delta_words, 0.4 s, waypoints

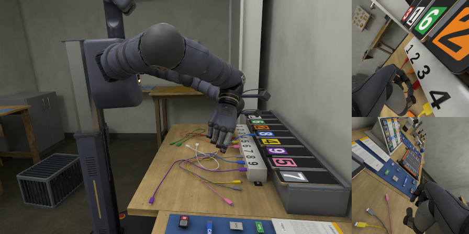R 125 285 606, -19 98 5, -28 0 -96, 6, tips 17 32 106, 18 62 108, 6 44 74, -10 40 66, -21 39 59. L 230 409 1004, -19 98 3, -15 0 -99, 0, tips 17 -38 107, 19 -52 108, 6 -45 62, -10 -44 55, -23 -42 50. Base. Camera 432, -1 28 96, 100 5 0

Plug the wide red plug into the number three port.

R right 0 ccw 1 close 1t500499500i500500500m500500499r500501499l500500499 L right 7 near 1 tipaway 0 open 1t503482489i504516488m500500500r500500499l500500500 B500500500
